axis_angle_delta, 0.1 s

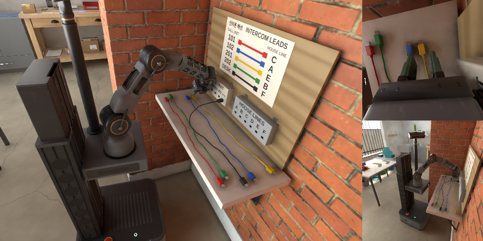R 531 253 66, -8 59 -80, 99 13 0, 32. Base. Camera 116 -806 679, 24 77 -59, 96 -26 5

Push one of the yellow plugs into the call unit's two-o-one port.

position: -0.2 0.4 -1.1; rotation: 0.00 0.00 1.00 2.0; gripper: 2.4
base: 0.0 0.0 0.0
